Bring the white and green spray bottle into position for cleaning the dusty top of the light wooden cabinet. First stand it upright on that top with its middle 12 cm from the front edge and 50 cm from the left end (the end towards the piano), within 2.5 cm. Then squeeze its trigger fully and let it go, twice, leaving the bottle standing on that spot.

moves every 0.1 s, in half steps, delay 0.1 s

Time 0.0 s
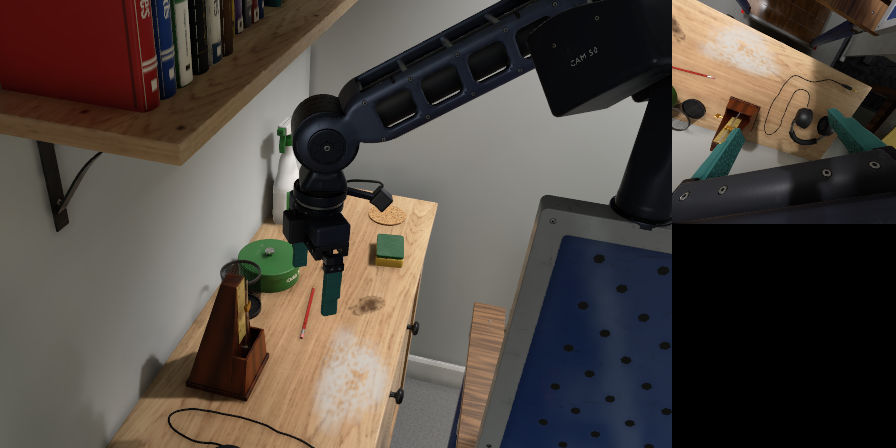C532 R500639428498600496536497407110e614528442

hold
R500502513500494500500
R500504534499484502500
R500506571501466503500
R500510609503448505500
R499512640502434507500
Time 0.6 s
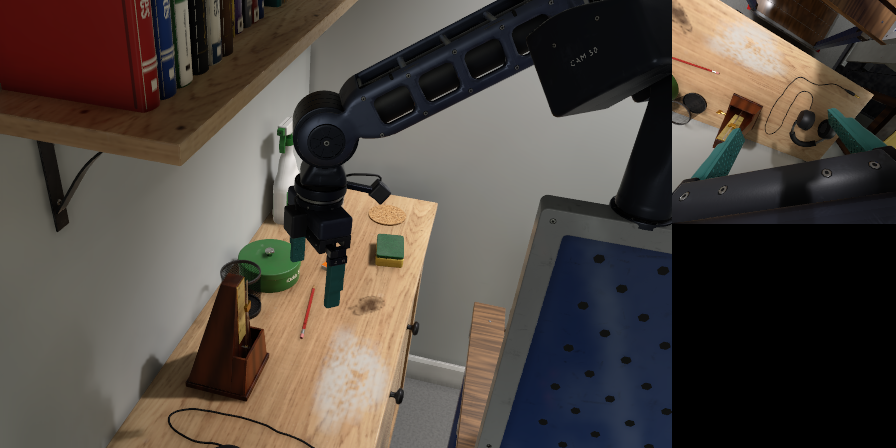C532 R500640435498600496546497411110e614528444

R500516657504426508500
R500516664503422509500
R501516666505422510500
R500514668505422510500
R501514666508422509500
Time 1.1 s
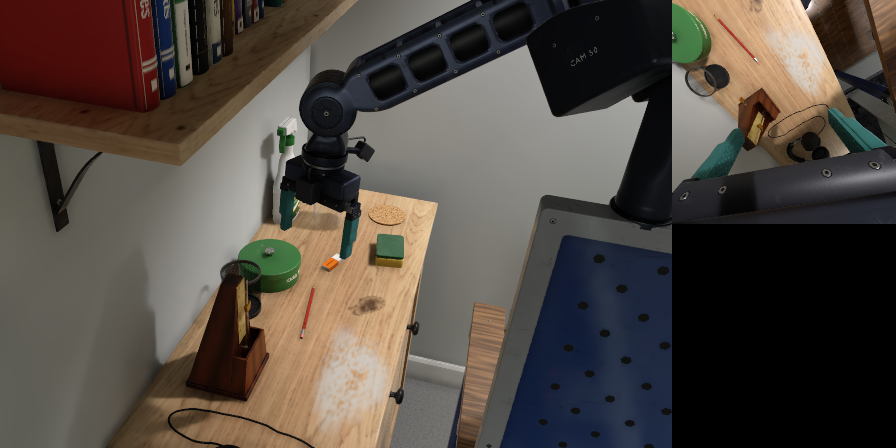C532 R500643466494600496584503445110e615528454

R498514668510424509500
R498514668510424509500
R498514668511426512500
R498514668511426512500e489516566
R498514668513428513500
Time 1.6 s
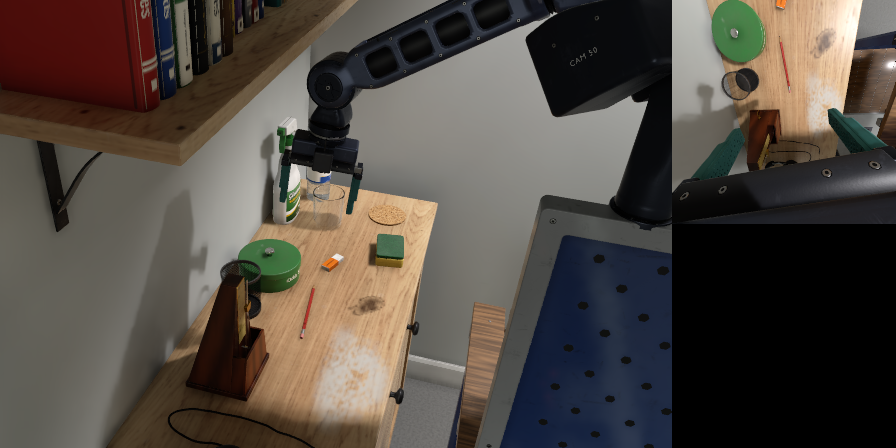C532 R500646500489599497599511495110e613530467

R496514667515430513500
R496512667517432514500
R496512669519432512500
R496512669521434513500
R493512670521436513500
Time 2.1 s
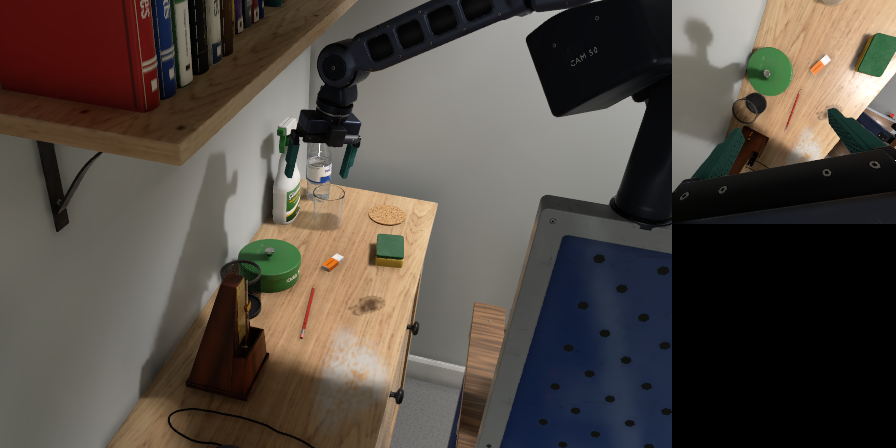C532 R499648533481598500588517543110e611534482

R493510670524438512500
R492512668524438512500
R492512668526438511500
R492512668526440511500
R491510663526442511500
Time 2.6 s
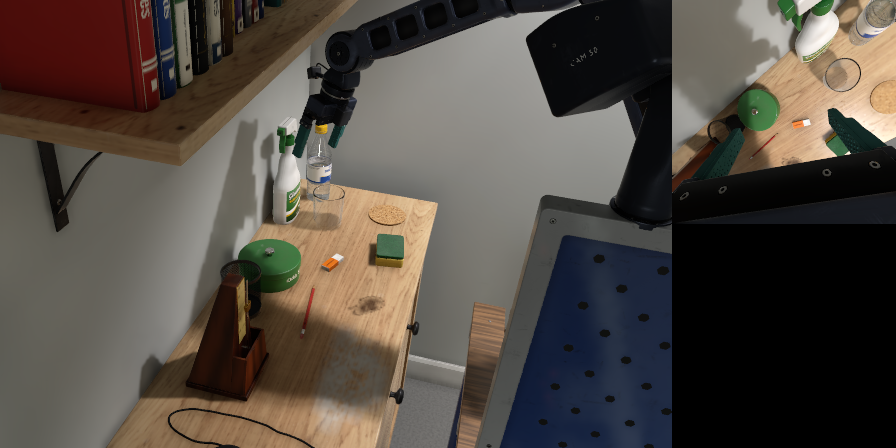C532 R498651567472596505560513579110e611542501

R494510656527446509500
R496508631523456507500
R496506597517468506500
R497502560511480504500
R496500530
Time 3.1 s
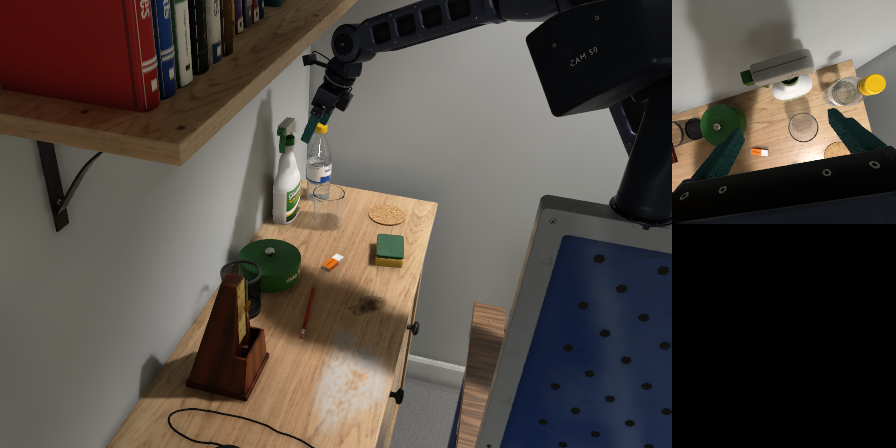C532 R497653594465593509531502595110e612552519

R500500513504496501500
hold
hold
hold
R485510501500502500500
R467520506500504500500
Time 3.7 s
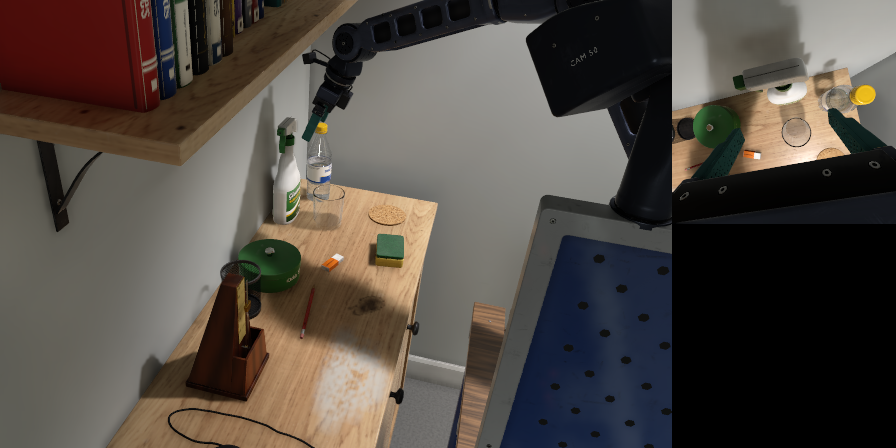C532 R497653596464593510528500596110e613554521

R441534513500506500500
R427542518500506500500
R422544519
R429538517
R447526514
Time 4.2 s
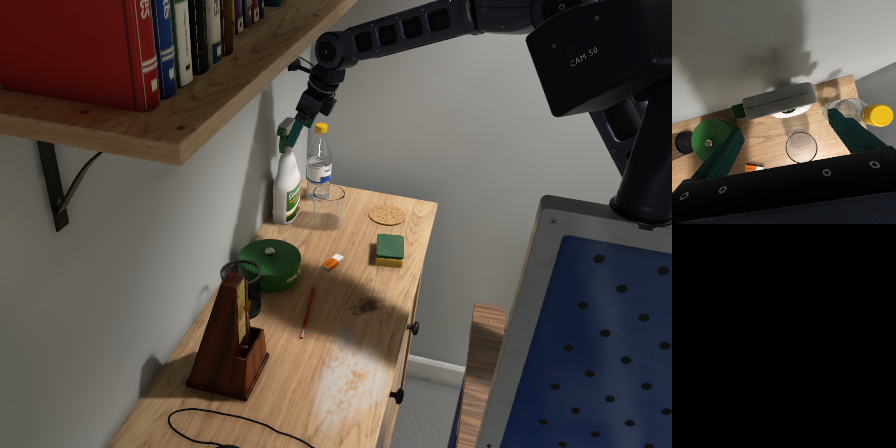C532 R486659599465593511531500595110e604562525

R465518510
R479510506
hold
R497500501
R500500500500502500460
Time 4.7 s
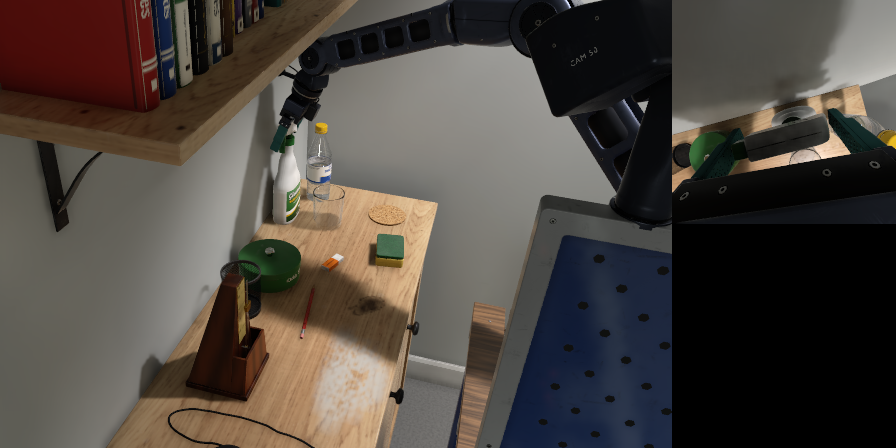C532 R479663601465593511531500595110e598568527

R500500500500502500460
R500500500500500500460
hold
R501500498500500500490
R501500498500500500490
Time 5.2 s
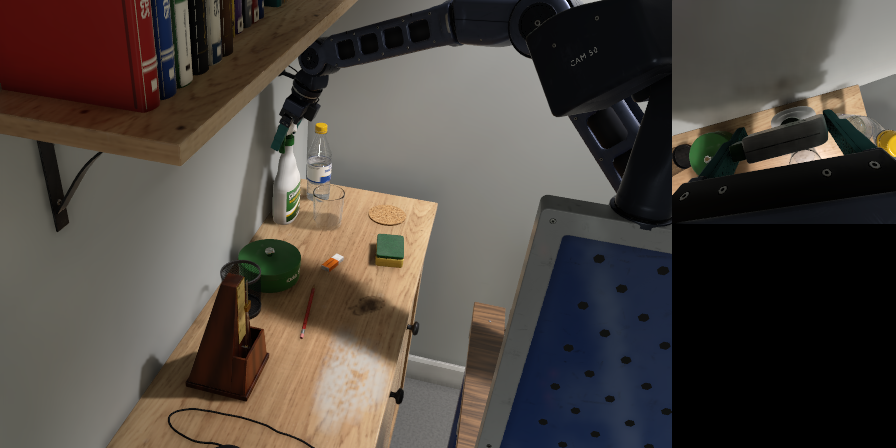C532 R479663601465593512531500595098e598568527

R501498498500500500490
R501484496
R502470492
R507458485
R512454481
R512462483
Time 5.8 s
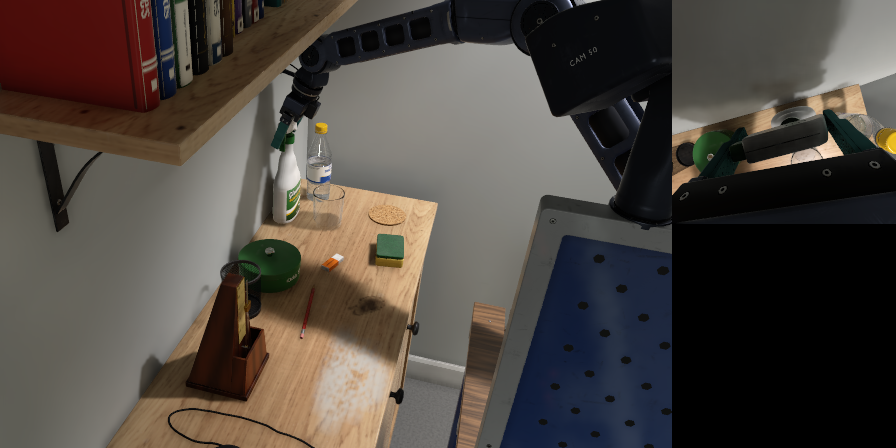C532 R479660600465593511531501595098e598567526

hold
hold
hold
hold
hold
hold
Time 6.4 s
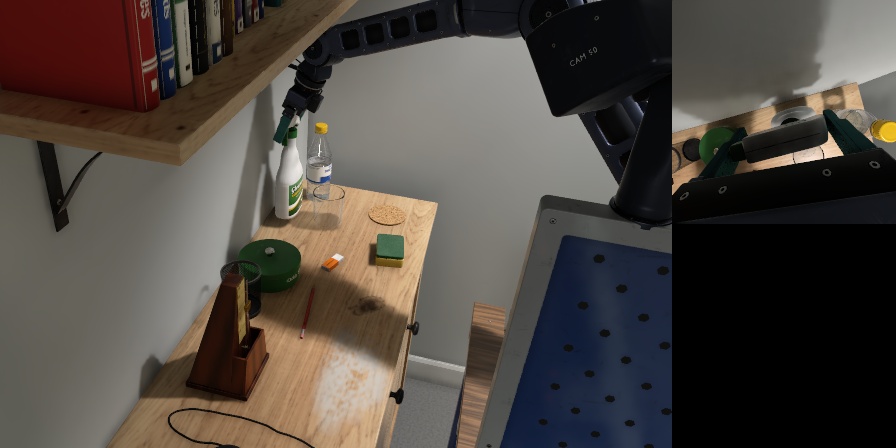C532 R481656598465593511531500595098e600563524

R502490482502494501500
R504484461502486501500
R511476428500476500500
R522472400500468500500
R537470379500466500500
R553470374500470500500
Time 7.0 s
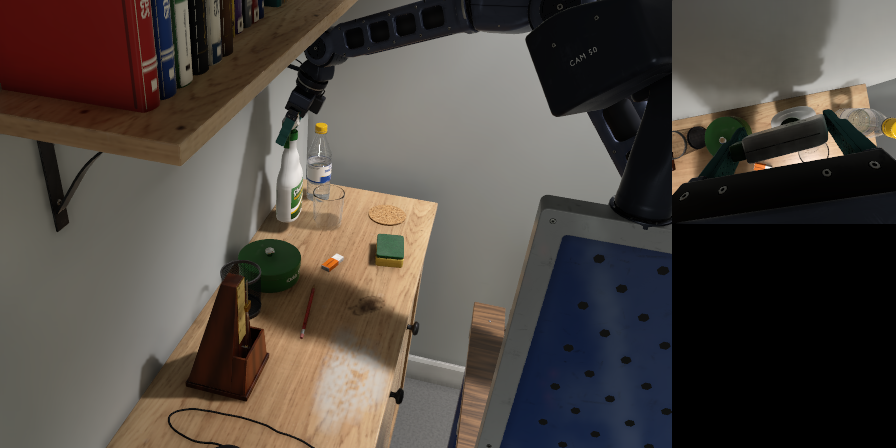C532 R482654589463593508521500598098e604559522

R572474382501478498500
R584478389501484498500
R589480392
R588482390501494498500
R580486383
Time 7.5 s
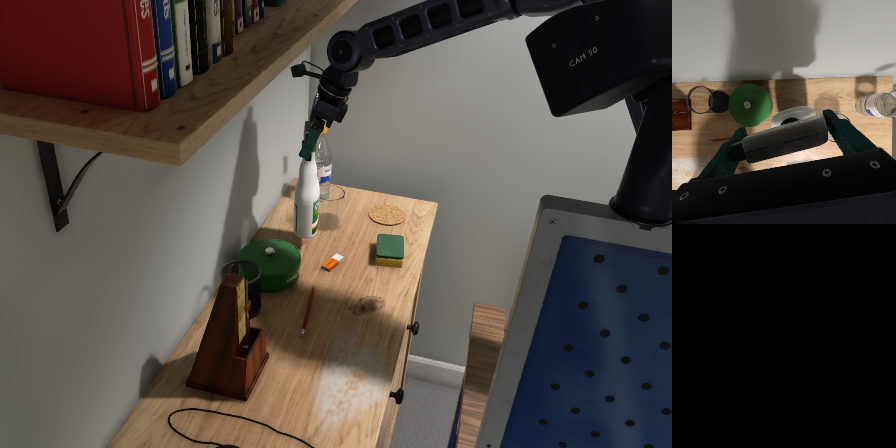C532 R495650565462593502506500600098e618545511

R569488377500496500500
R553490368500496500500
R541490366
R528492362501496498500
R520494361
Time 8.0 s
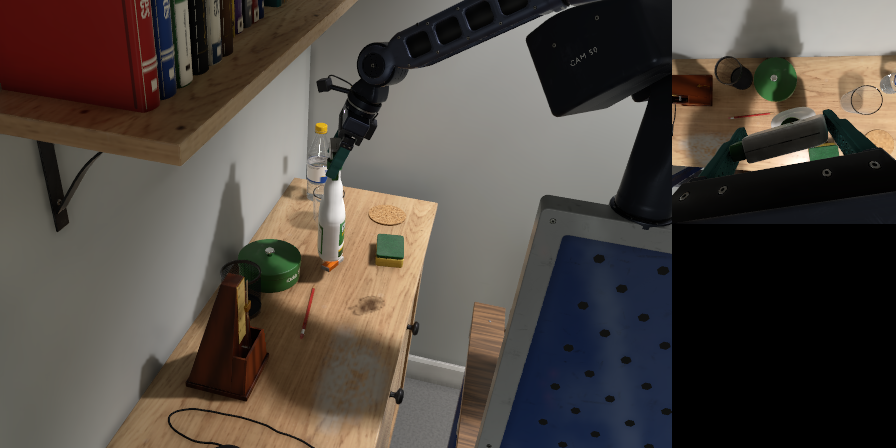C532 R508648540462593501503500600098e629533495

R513496361501496498500
R508498358502496501500
R505502361502496501500
R501506360500496500500
R499510361500496500500
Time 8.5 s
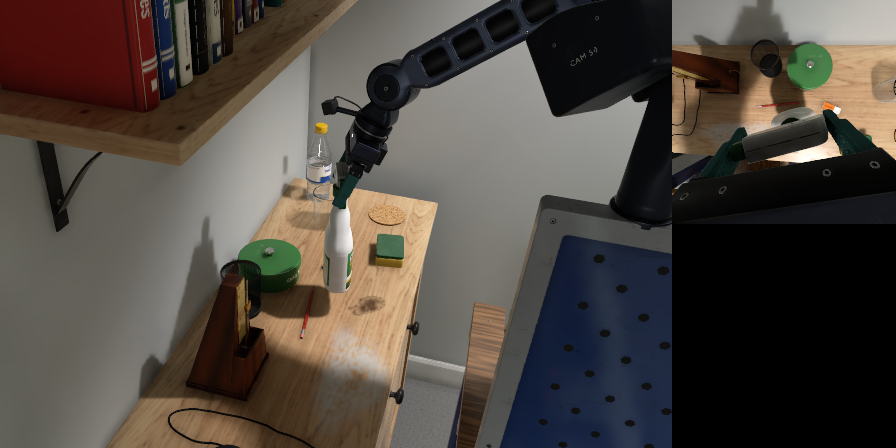C532 R510648512463593501501500600098e633527480

R497514360500496500500
R494518362
R492524367500496500500
R492530382
R493534397
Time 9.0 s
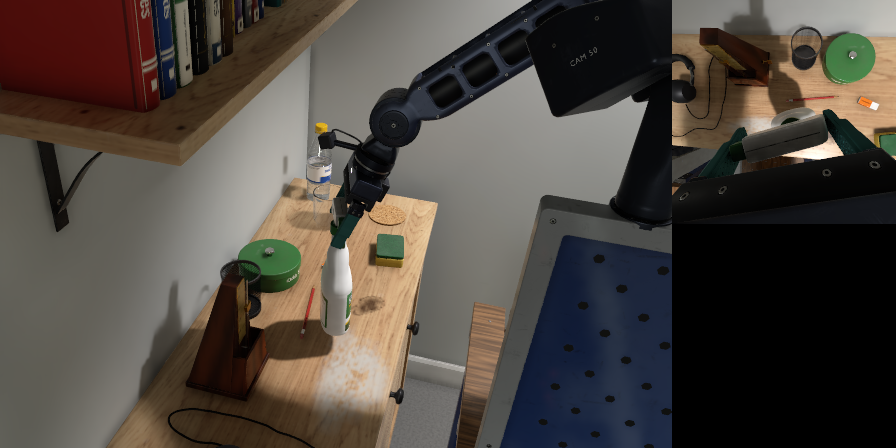C532 R509652485463593499499500600098e631525470

R494538420
R496538442500498500500
R498534468
R499530483500498500512
hold
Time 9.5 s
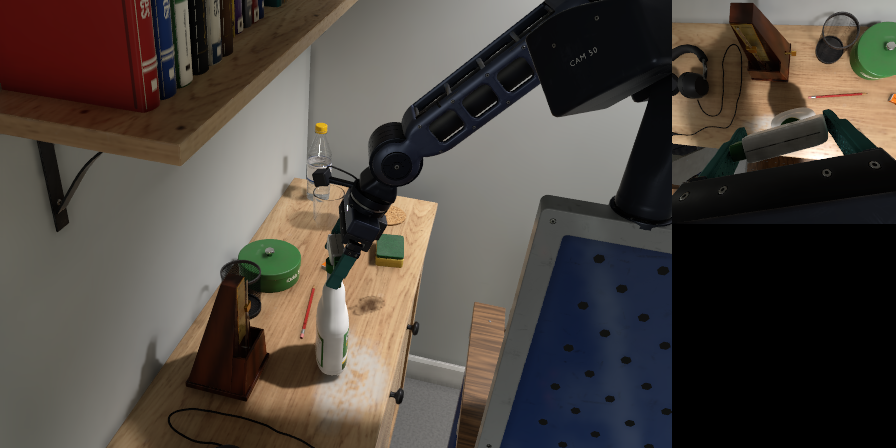C532 R507661469463593499497500600098e626526468

hold
R501502498
hold
hold
hold
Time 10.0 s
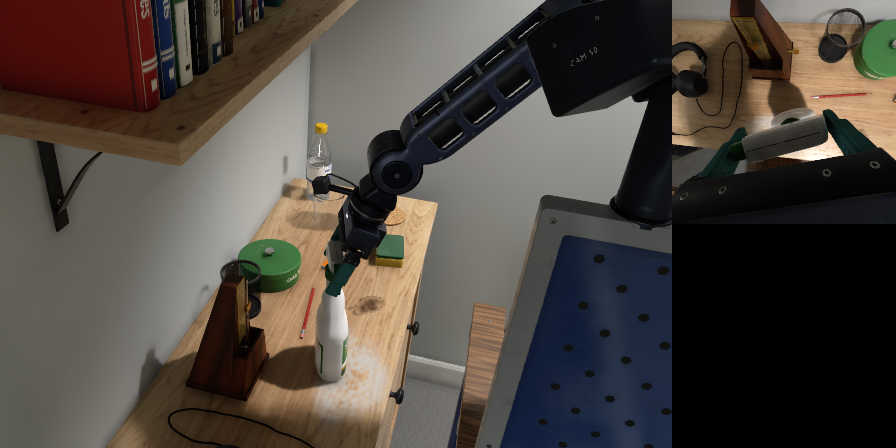C532 R507663468462593499497500600101e624526468

hold
hold
hold
hold
R500502500500500506500
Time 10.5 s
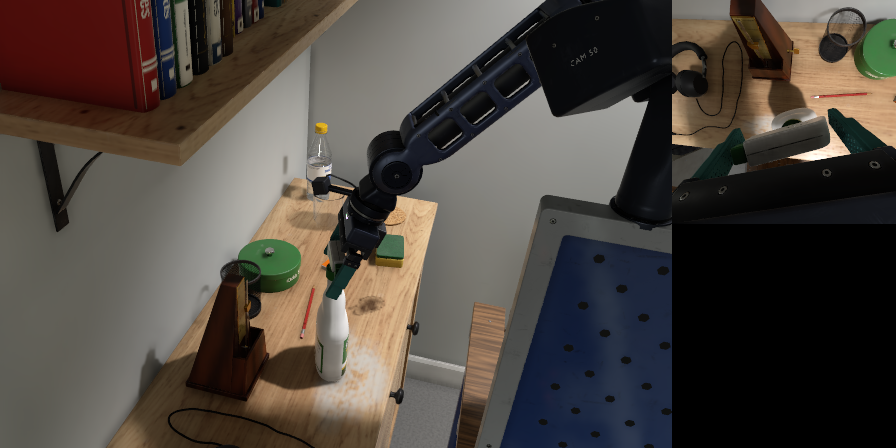C532 R507663468463593499497500600110e624527468

R500502500499500516500
R500506500498500533500
R498508499498498546500
R498510499497498556500
R500512500497498560500
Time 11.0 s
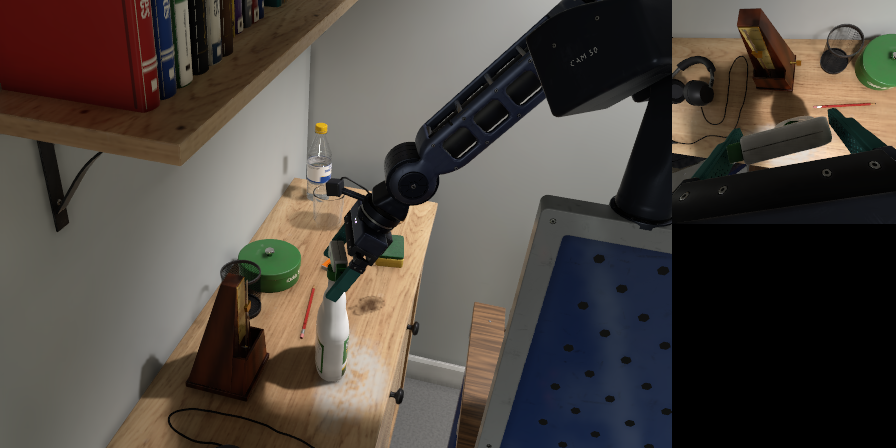C532 R507664468447585498496500600110e627526469

R500514500497498562500e494516559
R499514497497498562500e475524570
R499514497496498558500
R497512497498498552500
R498508499498500539500
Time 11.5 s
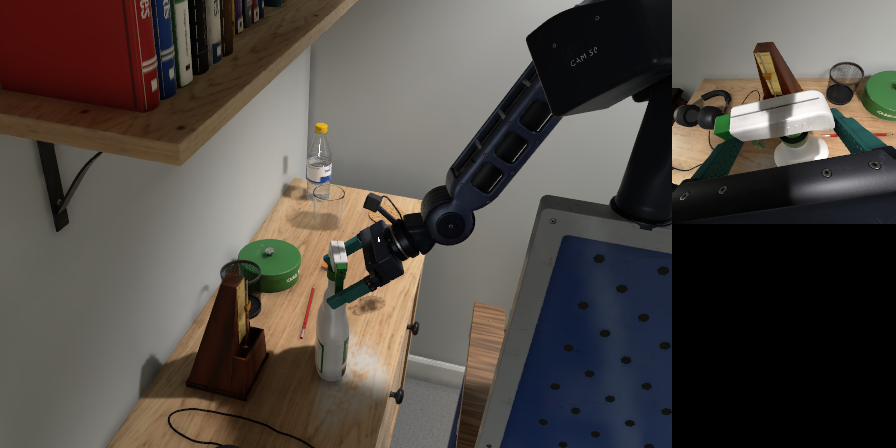C532 R506667468418556495495500600110e625529479

R498506499499500529500
hold
hold
hold
hold
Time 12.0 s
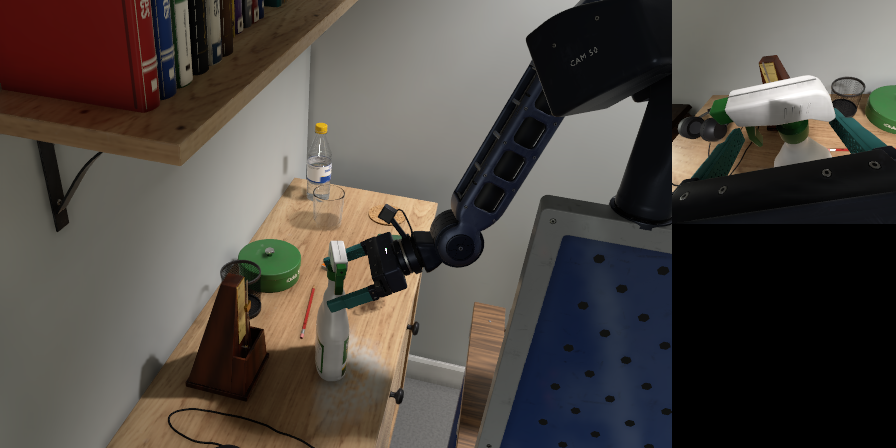C532 R506668468410543495495500600110e618534488

hold
R501500498500500500475
R499500497500500500460
R499500496500500500460
R499500497500500500460
R501500498500500500460
R500500500500500500469
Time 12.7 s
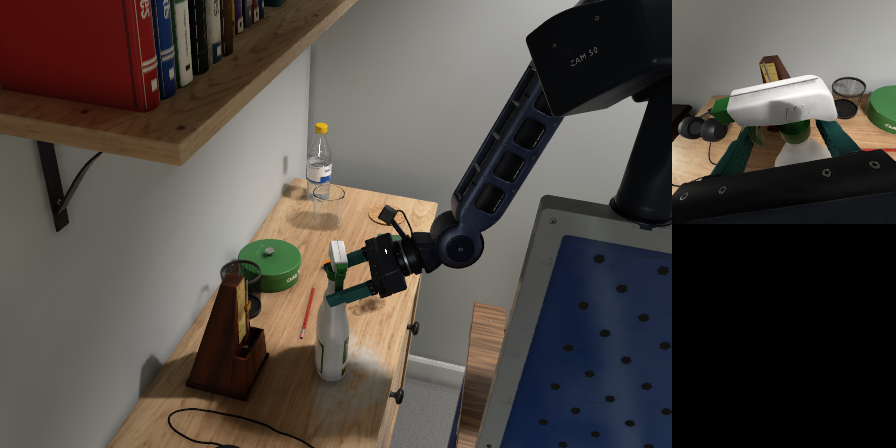C532 R506668467410542495495500600070e618534488

hold
hold
hold
hold
hold
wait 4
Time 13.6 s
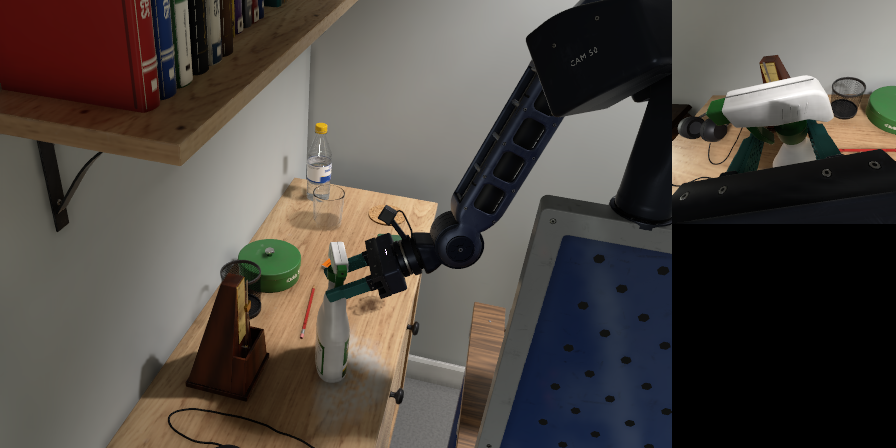C532 R506668467410542495495500600053e618534488

hold
hold
R500498500498500499530
hold
hold
R500500500500500500500
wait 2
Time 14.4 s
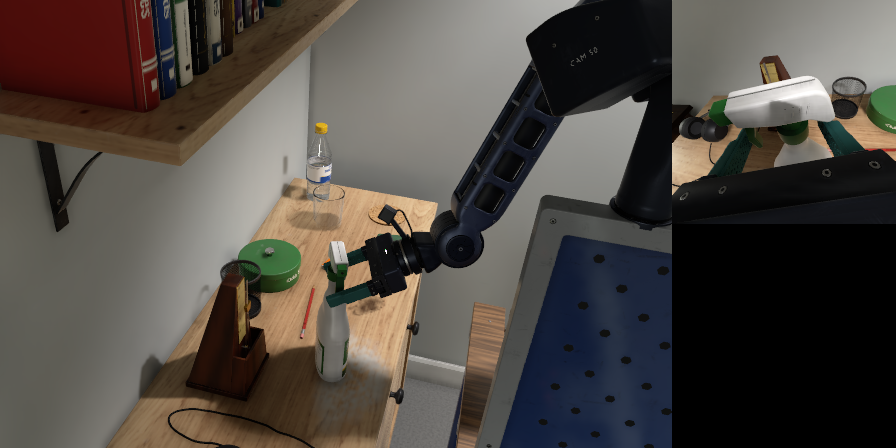C532 R506668467410542495495500600083e618534488

hold
R500500500500500500460
R500500500500500500460
R500500500500500500460
R500500500500500500460
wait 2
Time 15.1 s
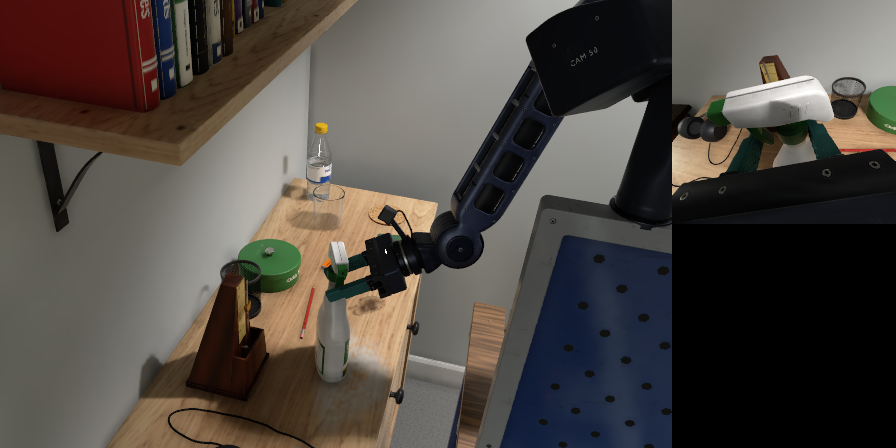C532 R506668467410542495495499600053e618534488

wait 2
R501500498498500499540
R501500498498500499540
R501500498498500499540
R501500498498500499540
R500500500498500499540
R499500502500500500531
hold
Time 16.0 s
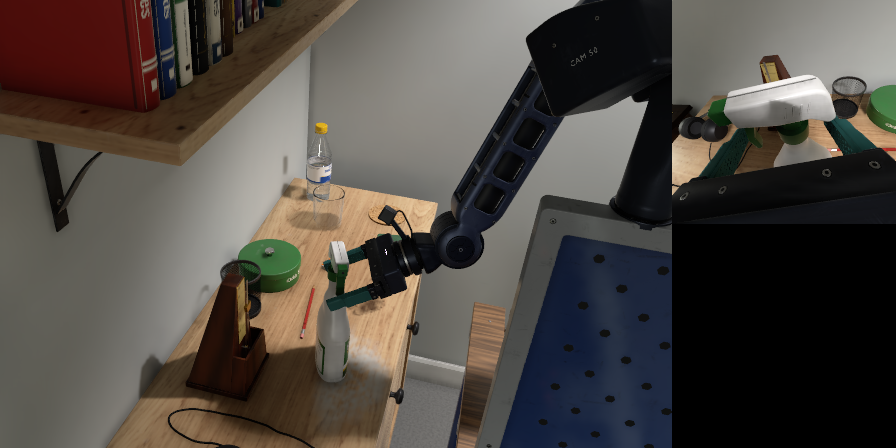C532 R506668467410543495495500600107e618534488

hold
R506494500
R519484500
R535462501
R551436504
R559412505
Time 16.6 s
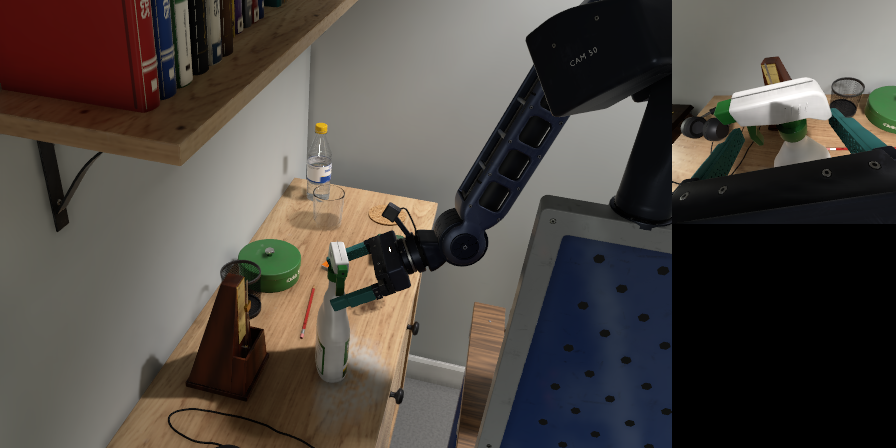C532 R508666467410542495495500600110e621532486

R558398504
R552394502
R543392503
R539394502
R533398502e592490320
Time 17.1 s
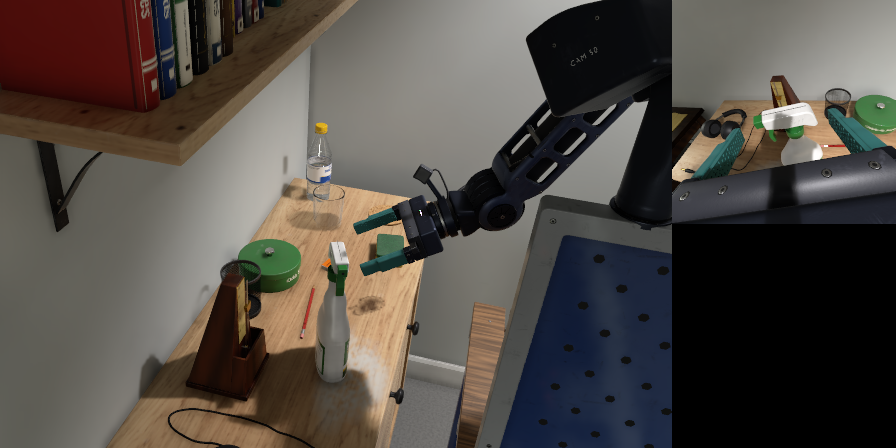C532 R519646468409542495494500600110e646521458

R527408500
R520428502
R514450502
R508472502
hold
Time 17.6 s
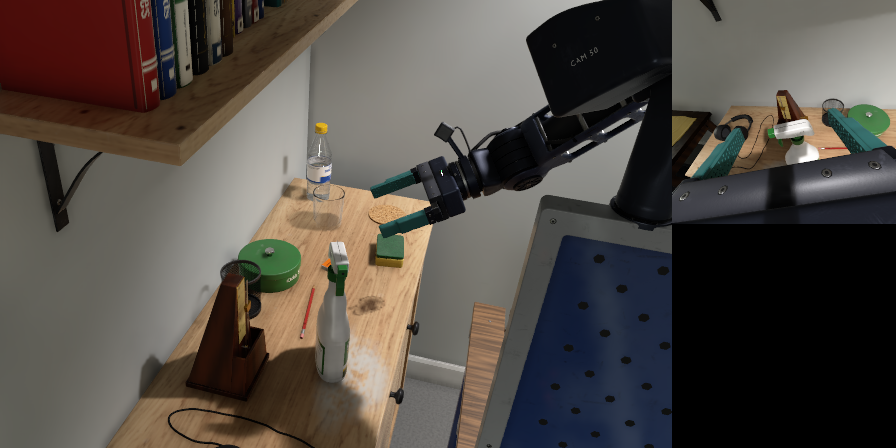C532 R524630468410543495494500600110e660520430

hold
hold
hold
hold
hold
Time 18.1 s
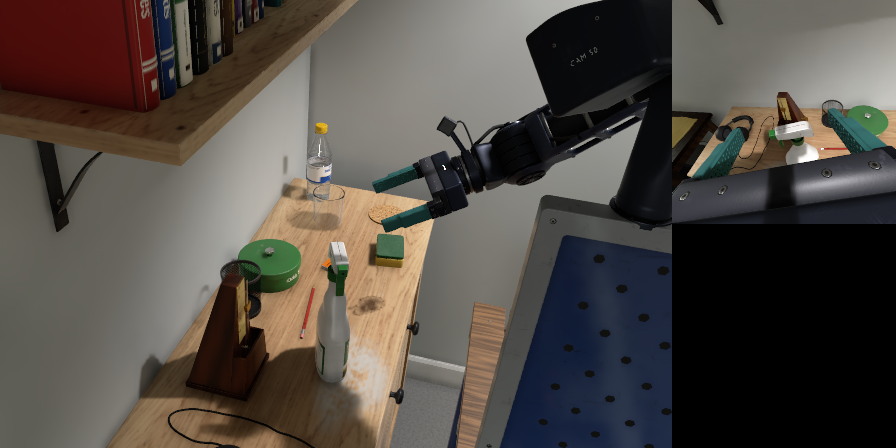C532 R525628468410542495495500600110e662520428

hold
hold
hold
hold
hold
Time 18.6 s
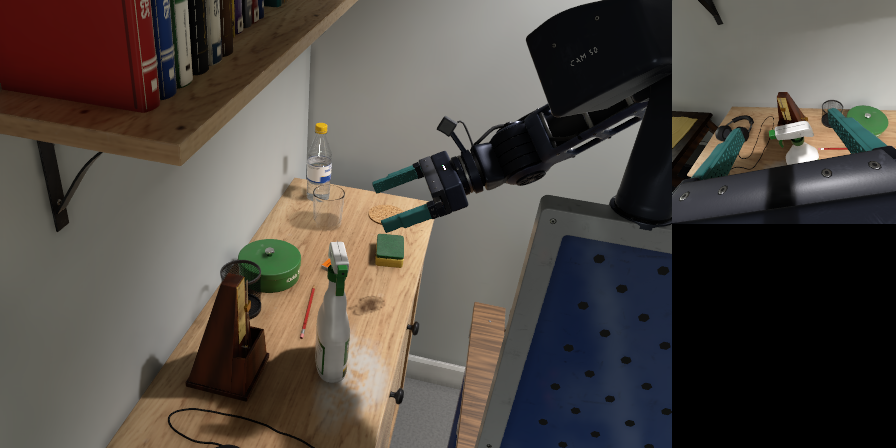C532 R525628468410542495495500600110e662520428

done
